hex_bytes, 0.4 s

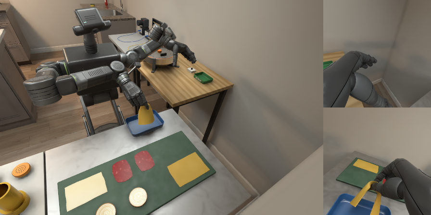R -46 497 581, 49 85 -18, 39 -40 -83, 0, tips 17 50 123, 17 64 126, 6 45 63, -10 43 56, -22 42 51. L 146 364 805, 31 67 -68, -94 11 -32, 96, tips 15 12 123, 21 -106 124, 4 -106 125, -13 -107 122, -28 -104 102. Base. Camera 643, 4 65 76, 100 -6 0

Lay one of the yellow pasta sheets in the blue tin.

7D77C68797DF7FC812FE8800800800800800800800800800800800800800800800800800800800800800000800800800800800800800800800800800800800800800800800800
